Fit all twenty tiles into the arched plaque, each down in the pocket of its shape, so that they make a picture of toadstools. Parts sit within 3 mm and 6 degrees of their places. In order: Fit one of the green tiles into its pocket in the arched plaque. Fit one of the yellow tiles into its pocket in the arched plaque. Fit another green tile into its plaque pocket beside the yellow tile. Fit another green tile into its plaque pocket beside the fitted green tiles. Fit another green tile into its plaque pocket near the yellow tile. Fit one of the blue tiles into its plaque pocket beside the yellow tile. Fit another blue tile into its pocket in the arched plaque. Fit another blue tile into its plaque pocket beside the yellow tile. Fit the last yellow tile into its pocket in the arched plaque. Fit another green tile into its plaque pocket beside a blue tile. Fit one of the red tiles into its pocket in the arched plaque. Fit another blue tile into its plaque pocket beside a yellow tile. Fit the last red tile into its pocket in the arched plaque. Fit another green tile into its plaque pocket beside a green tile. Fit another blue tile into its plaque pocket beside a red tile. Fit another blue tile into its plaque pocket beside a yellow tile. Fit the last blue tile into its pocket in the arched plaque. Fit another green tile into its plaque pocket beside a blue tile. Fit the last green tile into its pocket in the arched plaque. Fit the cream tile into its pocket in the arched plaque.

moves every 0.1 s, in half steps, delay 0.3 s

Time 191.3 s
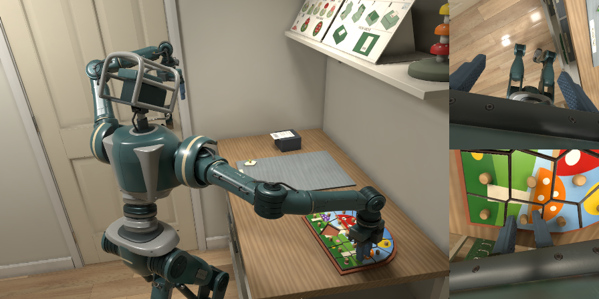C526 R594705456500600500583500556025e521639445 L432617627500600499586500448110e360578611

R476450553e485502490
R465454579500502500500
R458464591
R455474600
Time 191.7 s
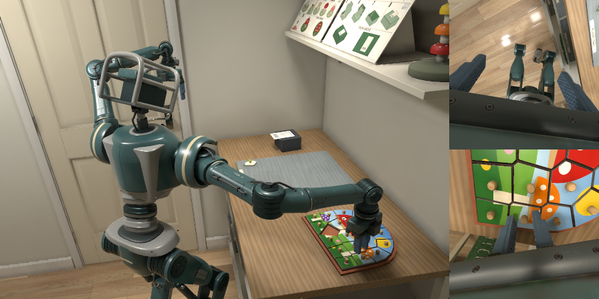C526 R592699460500600500583500556025e519638444 L432617627500600499586500448110e360578611

R453480602
R452486604502502500500e513502507
R452490606e518506514
R454492606e527504521
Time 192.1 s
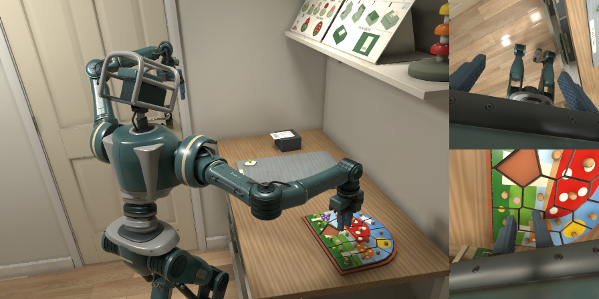C526 R584691479500600500584500555025e517637443 L432617627500600499586500448110e360577612

R454494604500502502500e532500529
R452496604
R452496604
R454498604502502500500
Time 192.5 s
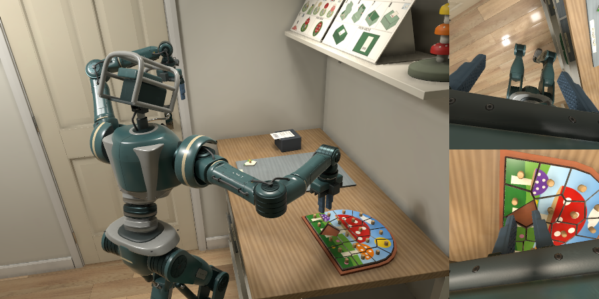C526 R574689501501600500584500554025e521638446 L432617627500600499586500448110e360577611

R454498604
R452500604
R452500604
R454500604500502500500
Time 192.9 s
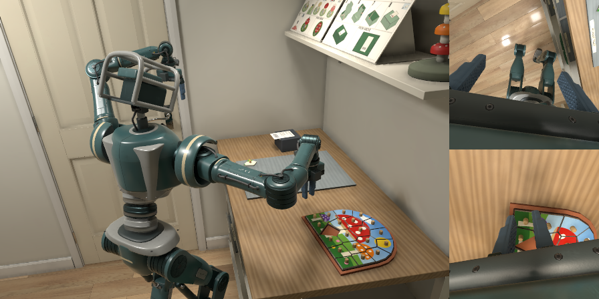C526 R563688523500600500585500553025e529637454 L432617627500600499586500448110e360577611

R454500604
R454502604
R454504604502502500500e535500597
R452504604e528496599
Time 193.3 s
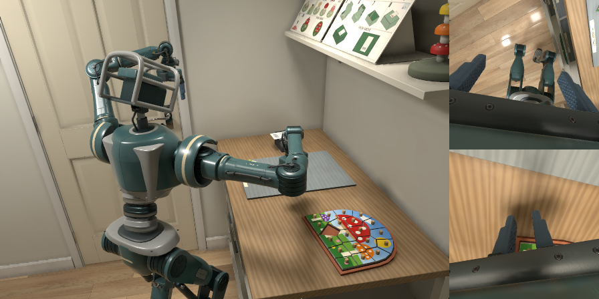C526 R553688545500600500585500552025e539637468 L432617627500600499586500448110e360577611

R452504604e522498604
R452504604500502500500e514502607
R454504604e507502608
R454504604e499500609
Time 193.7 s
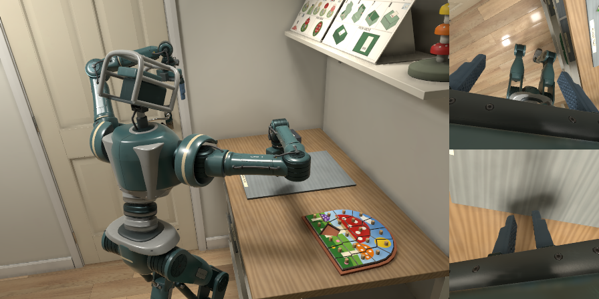C526 R543689566500600500586500551025e547637489 L432617627500600499586500448110e360577612

R454506604502500500500e488500608
R454506604502502500500e482500607
R452508604
R451512602
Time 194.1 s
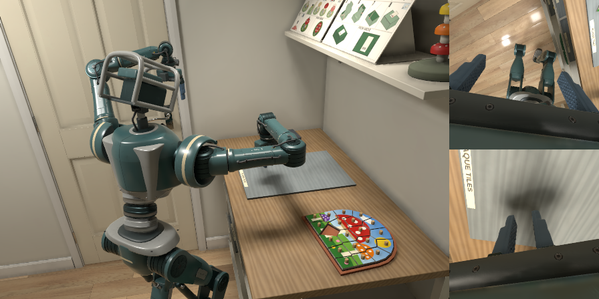C526 R533690588500600499586500550025e548638512 L432617627500600499586500448110e360577612

R453514600
R460516591502502500500
R467518578
R476516555
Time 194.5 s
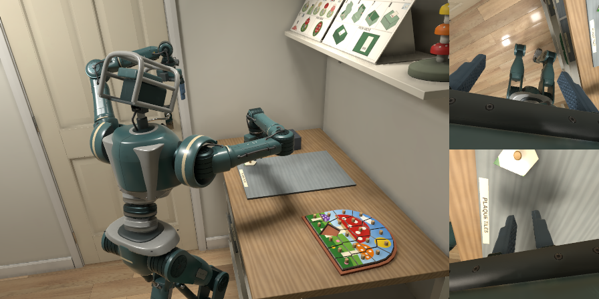C526 R523692610500600500587500549025e542638535 L432617627500600499586500448110e360577611

R486512534
R494506515
hold
hold
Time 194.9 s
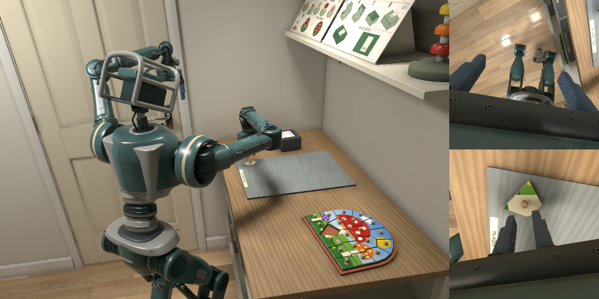C526 R516695625500600500587500548025e534640551 L432617627500600499586500448110e360577611

hold
hold
R502518500
R504536500
R502540500
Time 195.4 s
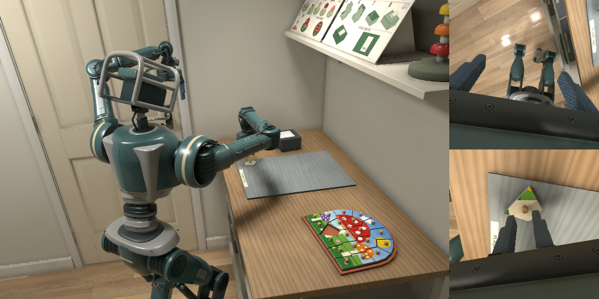C526 R516696626500600500587500549025e532640552 L432617627500600499586500448110e360577611

R500532500
R500520500
R500512500
R500506500
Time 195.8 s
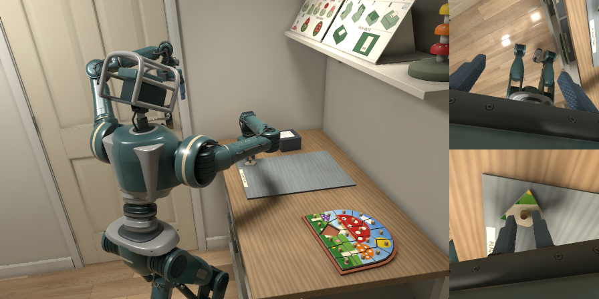C526 R516702626500600500587500549025e532643552 L432617627500600499586500448110e360577611

hold
hold
R500500500500500500475
hold
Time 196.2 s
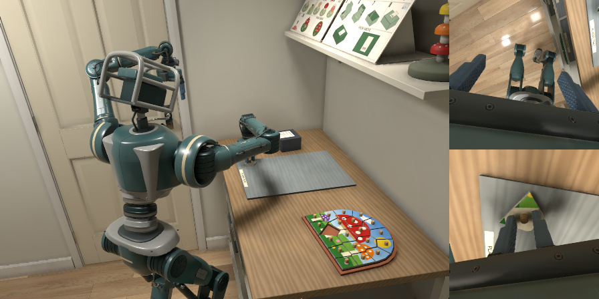C526 R516704626500600500587500549025e532644552 L432617627500600499586500448110e360577611

hold
hold
hold
hold
hold
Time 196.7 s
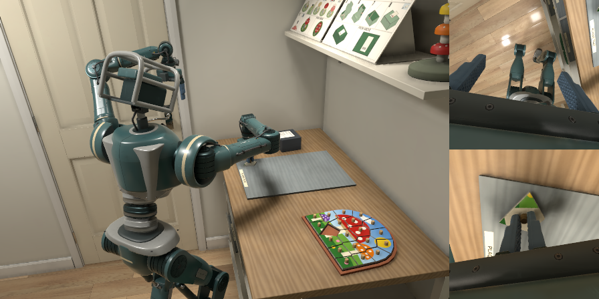C526 R516704626500600500587500549011e532645552 L432617627500600499586500448110e360577611

hold
R502488498
R503472492
R513454472500502500500
R523446451
R536450427500504500500
R542462411
